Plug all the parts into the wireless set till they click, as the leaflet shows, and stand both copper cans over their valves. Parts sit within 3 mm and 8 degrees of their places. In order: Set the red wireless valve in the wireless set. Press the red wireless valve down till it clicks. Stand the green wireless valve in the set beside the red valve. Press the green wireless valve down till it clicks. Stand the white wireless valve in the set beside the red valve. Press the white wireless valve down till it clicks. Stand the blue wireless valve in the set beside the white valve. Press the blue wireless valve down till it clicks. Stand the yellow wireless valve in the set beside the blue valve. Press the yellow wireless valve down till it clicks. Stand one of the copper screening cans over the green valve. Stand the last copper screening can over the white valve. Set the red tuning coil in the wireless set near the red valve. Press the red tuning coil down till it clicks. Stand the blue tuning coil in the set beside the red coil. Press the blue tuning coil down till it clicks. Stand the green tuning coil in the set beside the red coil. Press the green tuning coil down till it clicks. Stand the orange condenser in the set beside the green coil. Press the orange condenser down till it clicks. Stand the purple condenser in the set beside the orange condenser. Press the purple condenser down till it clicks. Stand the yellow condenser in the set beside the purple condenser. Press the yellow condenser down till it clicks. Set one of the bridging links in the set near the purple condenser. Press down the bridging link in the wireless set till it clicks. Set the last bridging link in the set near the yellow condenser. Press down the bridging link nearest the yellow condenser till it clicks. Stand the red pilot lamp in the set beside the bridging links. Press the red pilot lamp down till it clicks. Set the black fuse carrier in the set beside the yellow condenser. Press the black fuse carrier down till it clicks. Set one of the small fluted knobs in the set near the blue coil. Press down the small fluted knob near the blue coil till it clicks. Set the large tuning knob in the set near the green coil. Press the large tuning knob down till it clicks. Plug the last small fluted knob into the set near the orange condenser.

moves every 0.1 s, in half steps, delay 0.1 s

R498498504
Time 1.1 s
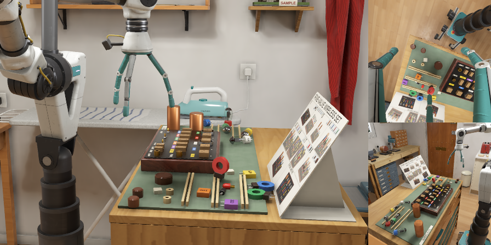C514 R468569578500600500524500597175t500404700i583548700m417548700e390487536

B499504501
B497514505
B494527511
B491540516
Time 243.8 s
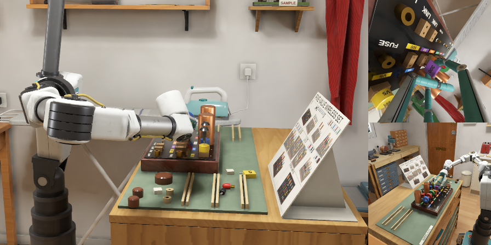C514 R499608647511551585503414551053t500554654i522507704m479506704e435564517

R500506503
R500508503
R497508502
R497510502
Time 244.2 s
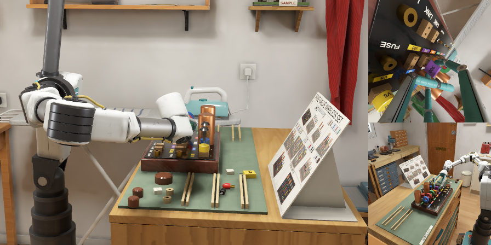C514 R499609647511551586503414551053t500554654i522509704m479506704e436565517

R498498504
R498496504
hold
hold
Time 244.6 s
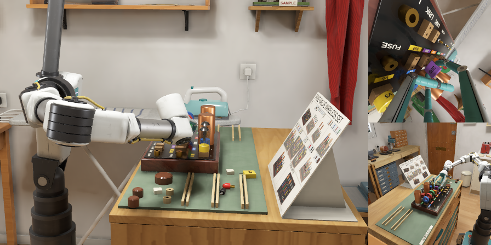C514 R499609647511550586503414550054t500554654i521511705m478506704e436565517

hold
hold
R497494502
R497490502
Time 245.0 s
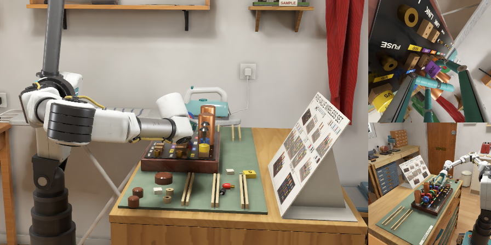C514 R499609647511551586503414551053t500554654i521511705m478506704e436565517

R497488502
R498486504
hold
hold
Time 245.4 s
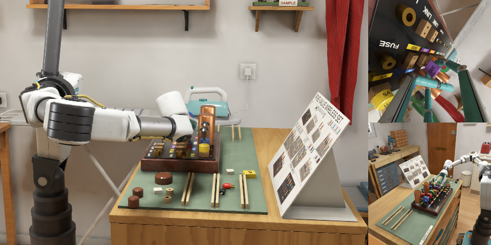C514 R499608647511551585503414551053t500554654i522509705m479506704e435564517

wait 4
R498498501
hold
hold
R500500500498494497500
R502502499494486492500
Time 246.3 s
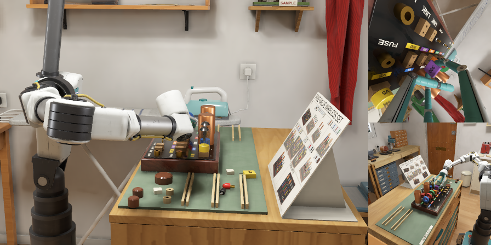C514 R499607647511551585503414551053t500554654i522509705m479506704e435564517

R502504499493484490500
R500504500
R498506501
R497506502499498498500
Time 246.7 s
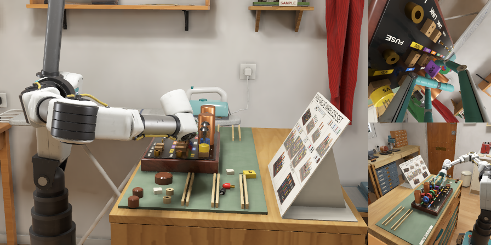C514 R500608647507553585496415553053t500554654i522509705m479506704e437564518

R497506502
R497508502
R498508501
R498508501
